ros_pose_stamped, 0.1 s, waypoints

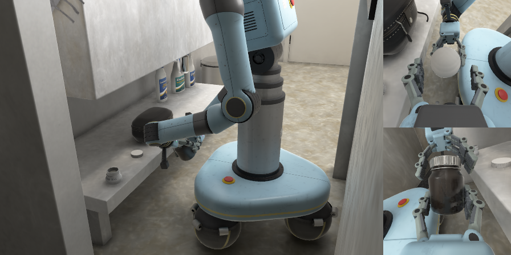R 278 64 2, -7 99 -12, 97 4 -23, 68. L 284 94 43, 2 -83 -56, -99 -8 9, 97. Camera -270 1203 657, 38 -83 -40, -92 -40 -3
right_pose: {position: {x: 0.2780, y: 0.0645, z: 0.0020}, orientation: {x: -0.572, y: -0.484, z: -0.394, w: 0.532}}
right_gripper: {position: 0.0678}
left_pose: {position: {x: 0.2841, y: 0.0937, z: 0.0427}, orientation: {x: 0.664, y: -0.583, z: 0.317, w: 0.344}}
left_gripper: {position: 0.0969}

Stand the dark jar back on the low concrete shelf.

right_pose: {position: {x: 0.2780, y: 0.0647, z: 0.0026}, orientation: {x: -0.573, y: -0.488, z: -0.394, w: 0.528}}
right_gripper: {position: 0.0551}
left_pose: {position: {x: 0.2821, y: 0.0824, z: 0.0312}, orientation: {x: 0.727, y: -0.433, z: 0.335, w: 0.415}}
